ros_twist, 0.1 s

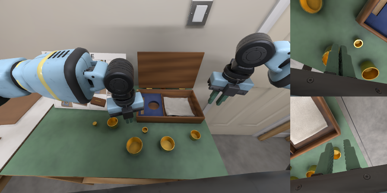R 442 -314 160, 1 -1 -100, -36 -93 1, 20. L 410 40 119, 0 1 -100, 20 -98 -1, 3. Base. Camera 189 -6 483, 68 -6 -73, -8 -100 0

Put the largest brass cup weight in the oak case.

right_twist: {linear: {x: 0.000, y: 0.000, z: 0.000}, angular: {x: 0.00, y: 0.00, z: 0.00}}
right_gripper: {position: 0.020}
left_twist: {linear: {x: -0.141, y: -0.032, z: -0.044}, angular: {x: 0.00, y: 0.01, z: -0.35}}
left_gripper: {position: 0.043}
cmd_vel: {linear: {x: 0.000, y: 0.000}, angular: {z: 0.00}}
